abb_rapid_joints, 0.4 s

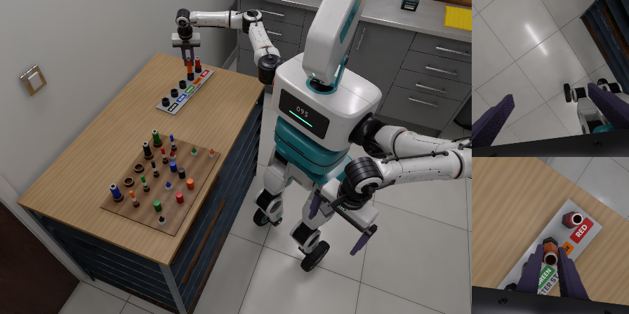R joints 84 125 -86 81 -94 89 -95, 67 -759 109, -9 -11 -99, -77 63 0, 23. L joints -17 129 35 103 129 -92 32, 388 327 308, 0 0 -100, 0 -100 0, 128. Torso joints 385. Base. Camera 865 448 1129, -43 -46 -78, -74 67 1
T_ROB_R: MoveAbsJ [84.0,125.1,-86.4,80.5,-94.3,88.6,-95.1], vmax, fine, tool0;
T_ROB_R: g_MoveTo 23.3;
T_ROB_L: MoveAbsJ [-17.2,129.5,35.2,103.1,129.3,-92.4,32.2], vmax, fine, tool0;
T_ROB_L: g_MoveTo 128.0;
Set_torso [385.3];
Set_base [0.0,0.0,0.0];

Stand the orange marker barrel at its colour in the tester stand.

T_ROB_R: MoveAbsJ [84.2,125.0,-87.3,80.5,-94.3,87.8,-94.9], vmax, fine, tool0;
T_ROB_R: g_MoveTo 17.3;
